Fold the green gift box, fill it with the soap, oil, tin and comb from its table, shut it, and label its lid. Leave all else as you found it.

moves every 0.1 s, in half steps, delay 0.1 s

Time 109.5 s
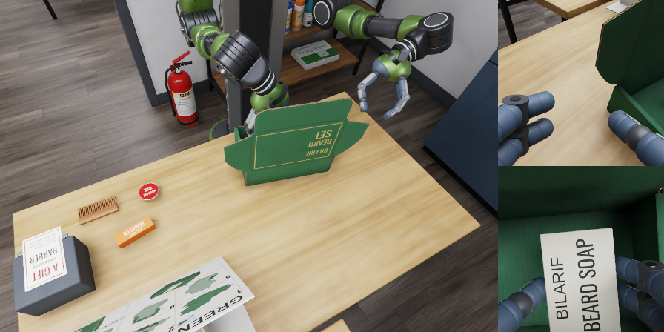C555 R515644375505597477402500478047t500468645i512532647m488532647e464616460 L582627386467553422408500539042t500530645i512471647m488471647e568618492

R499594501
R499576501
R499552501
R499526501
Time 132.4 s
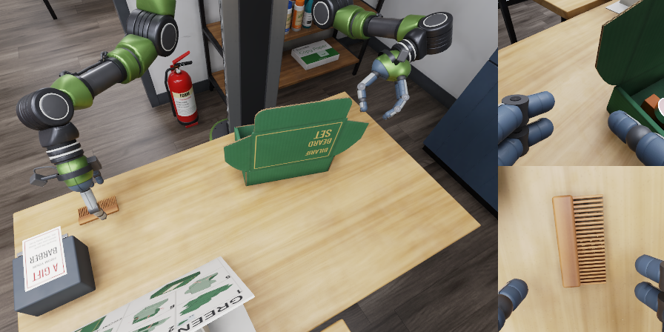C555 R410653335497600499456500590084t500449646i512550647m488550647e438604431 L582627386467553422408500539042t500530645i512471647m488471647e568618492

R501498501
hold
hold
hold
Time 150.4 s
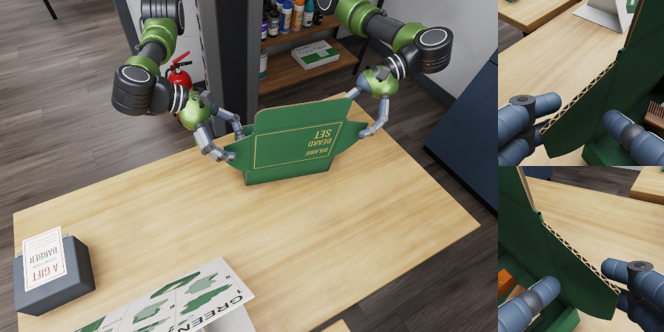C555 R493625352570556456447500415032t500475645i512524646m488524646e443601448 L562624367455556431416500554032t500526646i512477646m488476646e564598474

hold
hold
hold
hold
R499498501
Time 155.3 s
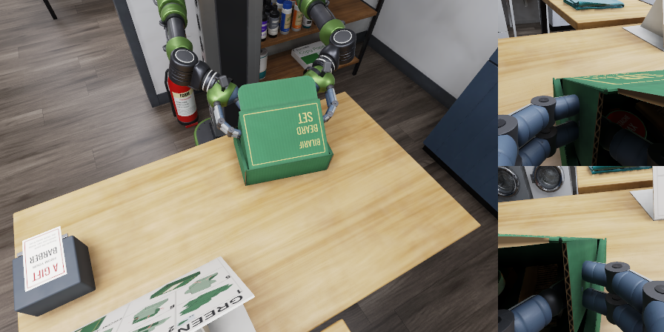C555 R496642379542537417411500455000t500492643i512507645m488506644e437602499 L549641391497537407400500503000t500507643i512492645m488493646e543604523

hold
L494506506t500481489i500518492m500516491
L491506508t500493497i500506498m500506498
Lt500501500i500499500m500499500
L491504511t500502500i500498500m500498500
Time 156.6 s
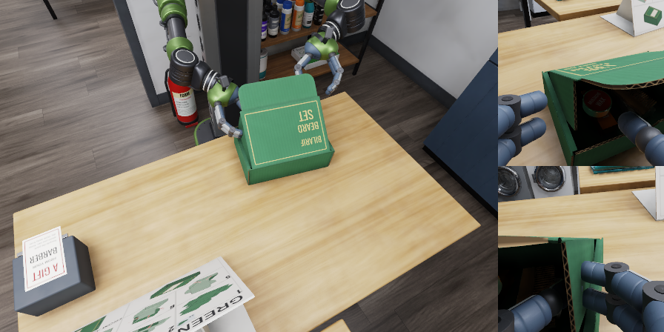C555 R496642379542538418411500454000t500492643i512507645m488506644e437603499 L546626410485548413401500517058t500540645i512464646m488464646e536601533

L462388532552520499500
L456406496562514503500
L459450442566502510500
L466496395565490514500
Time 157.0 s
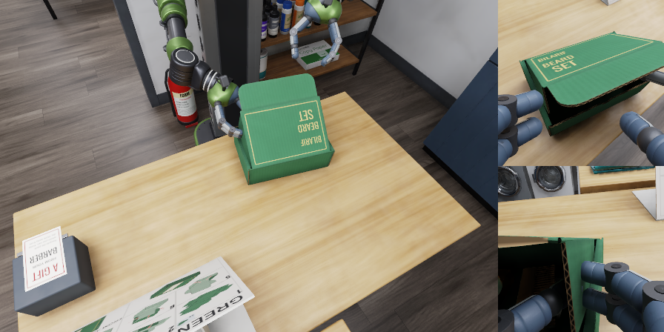C555 R496642379542538418411500454000t500492643i512507645m488506644e437603499 L540609415477572434404493527060t500539645i512463646m488462646e542604524

L474534368559482517500
L478552361551478517500
L482560363545476517500
L485564371541476516500
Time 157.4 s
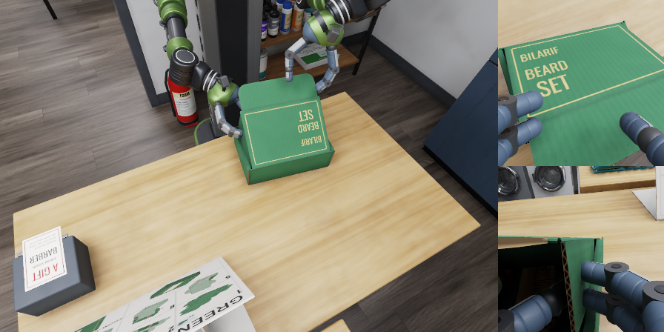C555 R496642379542538418411500454000t500492643i512507644m488506644e437602499 L535615393474588461403477511060t500539645i512463646m488462646e551605494

L488564414531480511500
L489562460518488507500
L494544494
L497522506
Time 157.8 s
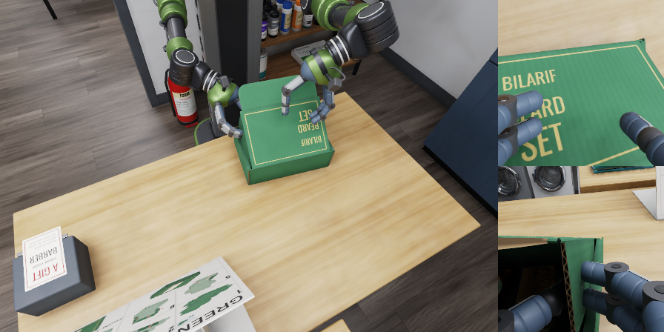C555 R496642379543538418411500454000t500492643i512507644m488506644e436602499 L533626380471592475405470497060t500539645i512463646m488462646e553600477

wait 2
Rm500488495 L500500500
hold
R500500503501496501500t500512494i500486494m500494498
R500500506501490501500t500501500i500499500m500500499 L500500503500498500500
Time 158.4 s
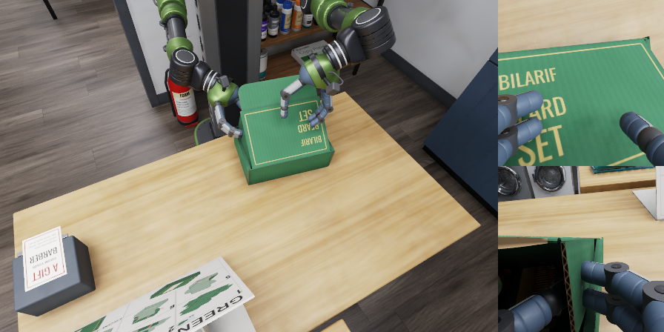C555 R496642379543538418411500454000t500492643i512507644m488506644e437602499 L533628380471592474405469496060t500539645i512463646m488462646e553601478

R500500506501488501500t500499500i500501500m500501500
Rt500498500i500502500m500503500
R493494516500494500500t500497500i500503500m500503500
R477482534500494500500t500491500i500509500m500509500
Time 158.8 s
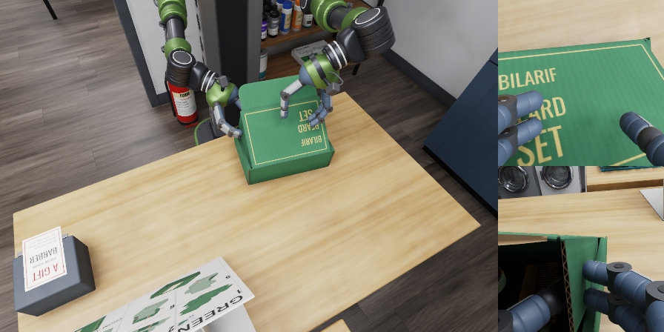C555 R496642380547538420414500450002t500490644i512510645m488508644e438603498 L533628380472592474405469495060t500539645i512463646m488462646e552601478

R463468556499492504500t500482501i500520500m500518501 L500498503
R456458572497490508500t500483501i500517501m500517502
R466454585490494524500t500488501m500513502
R483450593480502545500 Lm500499500
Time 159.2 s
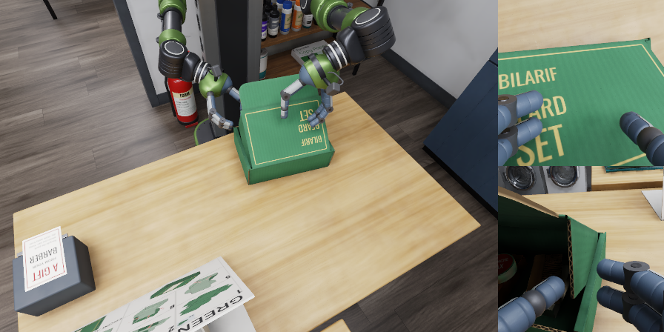C555 R491638388549539422416498446031t500476645i512524646m488522645e439600506 L533628380472592474405469495060t500539645i512463646m488462646e552601478

R498450592473506561500
R505452579470508561500
R508454565472506554500m500501500
R515456555473504549500 L499504504
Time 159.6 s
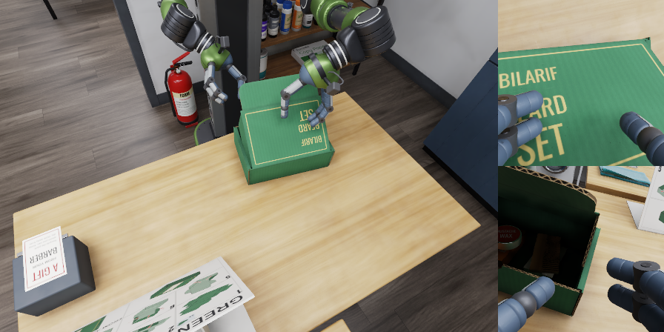C555 R489630403535542416421466450041t500471645i512528646m488528647e425592521 L533627380472592474405469496060t500539645i512463646m488462646e553601478

R528456545473500552500 L499512510500498500500
R537454540472496554500 L499520518500496500500m500499501
R555450530470492558500 L498528527500494500500
R575444521467486564500 L500532531500494500500m500499501
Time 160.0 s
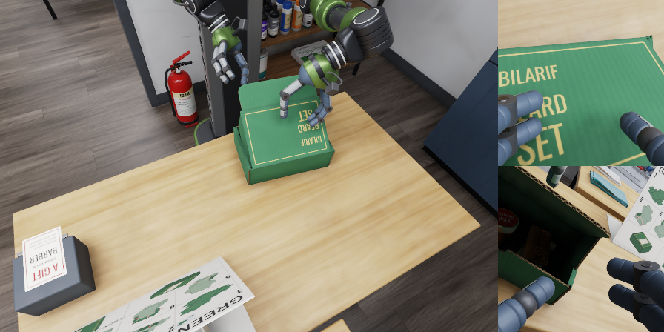C555 R493623412523537410437436457041t500471645i512528646m488529647e402590508 L532629381472592474405470495060t500539645i512463646m488462646e552601480

R598438510467478569500 L504518513500494500500
R615436502470472572500 L513492476
R617440493474470571500 L524482439500498503500m500496500
R609446490480472565500 L534484410m500497500
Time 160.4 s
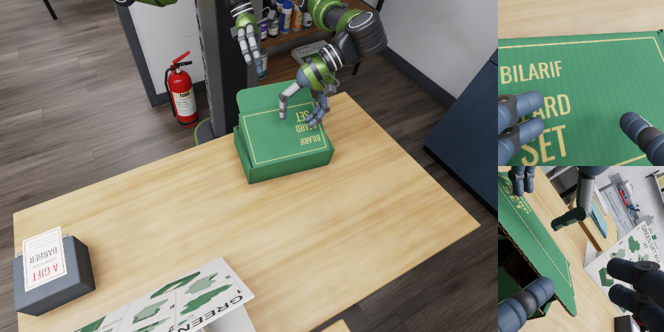C555 R508613414521528406473410467041t500471645i512528646m488529647e412600486 L533632383473592473405470492059t500539645i512463646m488463647e552602483

R579462492487478547500 L553514405499500507500
R542478497493488527500 L575548417496500513500m500500499
L588570435493500518500m500501500
L586574451493498518500
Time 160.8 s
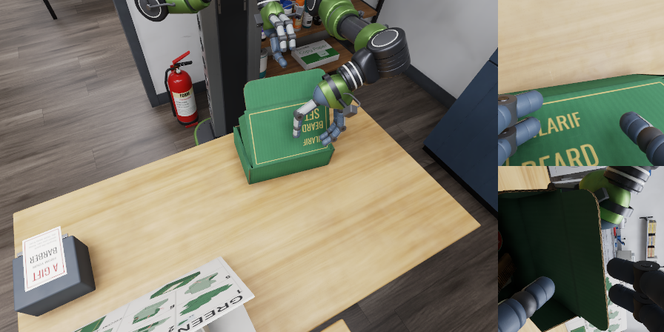C555 R524606412526526407506403475041t500471645i512528646m488529647e432605478 L542634367469591473406466492060t500539645i512463646m488461647e557596468

L565554466494498514500
L537530483
hold
R499500501 L501502501
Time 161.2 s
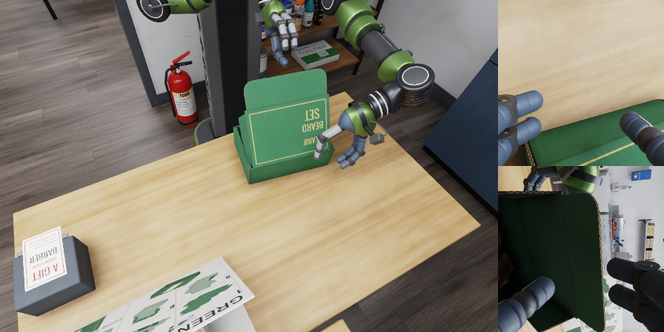C555 R524605412526526407507403475041t500471645i512528646m488529647e433605478 L554644360461587470410457493060t500539645i512463646m488462647e564590459

L497500503500500500500
hold
hold
hold
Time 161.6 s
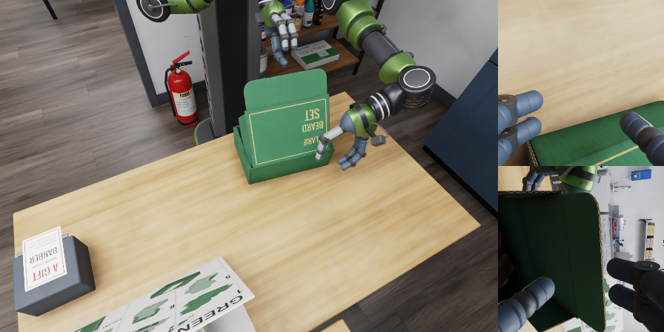C555 R524605412526526407507403475041t500471645i512528646m488529647e433605478 L554645359461587469410457493060t500539645i512463646m488462647e564590459

hold
hold
R499500501 L500498500
hold
hold
L499498501
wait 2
R509496466511498503500 L482522504
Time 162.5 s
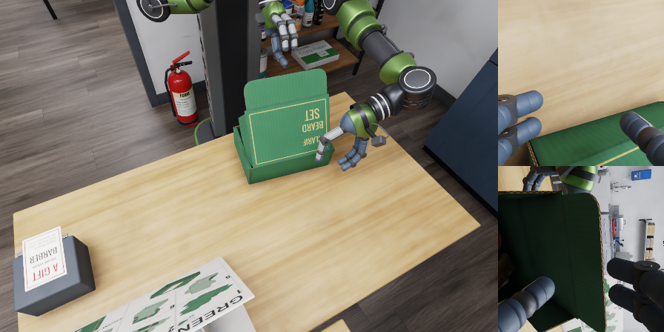C555 R524606412526526407507403475041t500471645i512528646m488529647e433605478 L554645359461587470410457493060t500539645i512463646m488462647e565590458

R519494434523498506500t500506499i500496499m500495499 L466544506500498500500
R523500415523498506500t500502500i500498500m500497500 L455560508
R521510419516498504500t500507498i500494499m500494499 L458560508
R519520431t500499501i500500501m500500501 L466544514499498499500
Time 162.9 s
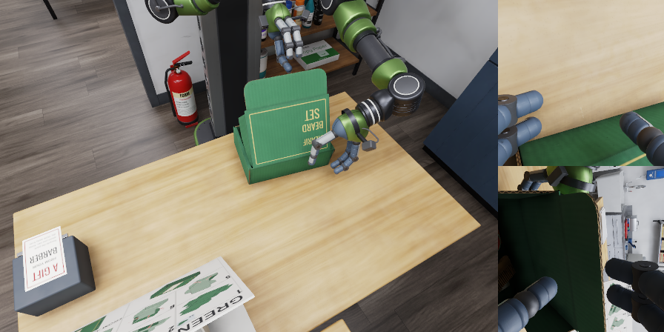C555 R527605403526535410510406466036t500474645i512526646m488526646e441606476 L550651360461587469410457492060t500539645i512463646m488462647e563590459

R516522442t500506499i500496500m500496499 L477526520
R509514463t500497502i500502501m500502501
R503506483t500498501m500501500 L494502511
hold
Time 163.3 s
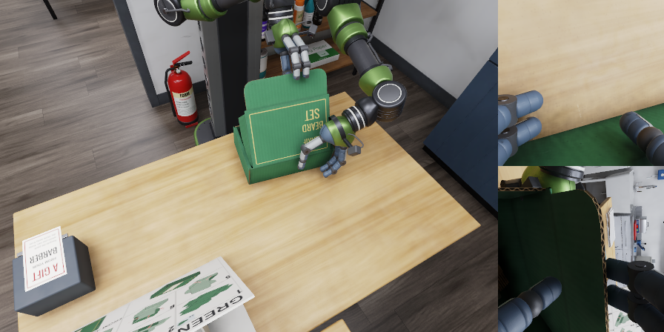C555 R530609392526538411511408463030t500477645i512524646m488524646e447605473 L545657362462587469410457491060t500539645i512463646m488462647e561592461

hold
L499498501
hold
hold
hold
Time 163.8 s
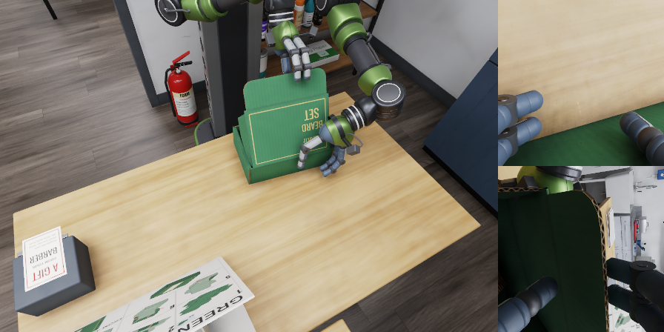C555 R530609391526538411511408463036t500473646i512526647m488526646e448605473 L545657362462587469410457492060t500539645i512463646m488462647e560593462

R499498504
hold
hold
Lm500501499
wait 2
Rt500505500i500495500m500495500
hold
Rt500505500i500495500
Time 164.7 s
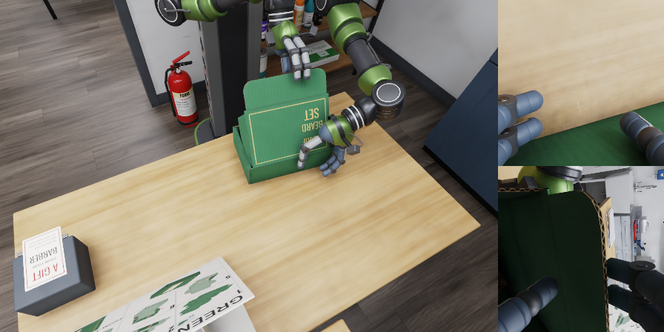C555 R530609392526538411511408463032t500475646i512524647m488524646e448605473 L545657362462587469410457492059t500539645i512463646m488463646e560593462

Rt500505500i500495500m500495500 Lm500499501
Rt500505500i500495500m500495500
Rt500505500i500495500
Rt500505500i500495500m500495500
